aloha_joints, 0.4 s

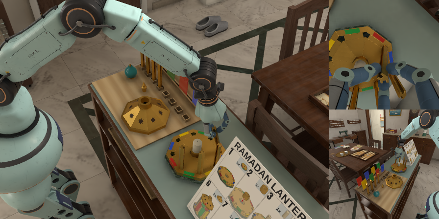R joints 34 41 82 7 40 47, 528 -353 148, 20 -10 -98, 5 -99 11, 10, tips 0 -14 146, 11 6 146, -11 6 146. Torso joints 310. Base. Camera 29 -915 1052, 33 59 -74, 87 -50 -1
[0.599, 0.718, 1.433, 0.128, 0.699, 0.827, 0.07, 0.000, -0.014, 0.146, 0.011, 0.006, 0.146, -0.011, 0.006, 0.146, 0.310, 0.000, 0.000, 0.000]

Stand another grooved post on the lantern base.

[0.592, 0.779, 1.299, 0.091, 0.844, 0.865, 0.00, 0.000, -0.004, 0.141, 0.002, -0.001, 0.140, 0.000, -0.002, 0.140, 0.310, 0.000, 0.000, 0.000]
